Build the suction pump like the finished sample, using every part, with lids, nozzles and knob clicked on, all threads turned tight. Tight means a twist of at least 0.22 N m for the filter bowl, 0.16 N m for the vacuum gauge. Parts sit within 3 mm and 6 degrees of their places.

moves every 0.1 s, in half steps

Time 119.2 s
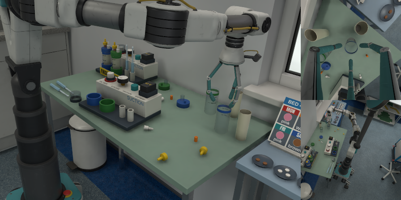C526 R576620489500600500432500426067t500460700i534520700m465520700e513539425

hold
R497518500
R497540500
R499558498
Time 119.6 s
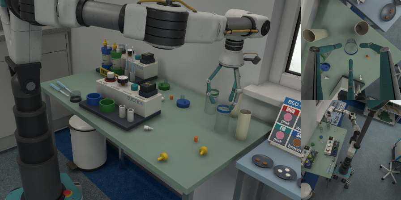C526 R576623489500600500432500427067t500460700i534520700m465520700e513540425

R499560498
R499544498500502500500
hold
hold
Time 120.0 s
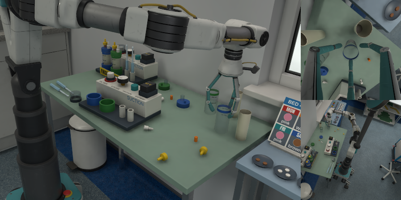C526 R576630488500600500432500427067t500460700i534520700m465520700e513543426

hold
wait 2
Rt500505500i496497500m505498500
hold
Rt500505500i496497500m505498500
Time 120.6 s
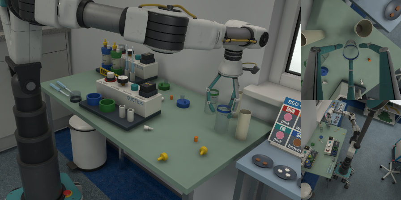C526 R576631488500600500432500427060t500464700i532518700m469518700e513543426

Rt500505500i495498500m505497500
Rt500505500i495498500
Rt500506500i495498500m505497500
Rt500506500i495497500m505497500
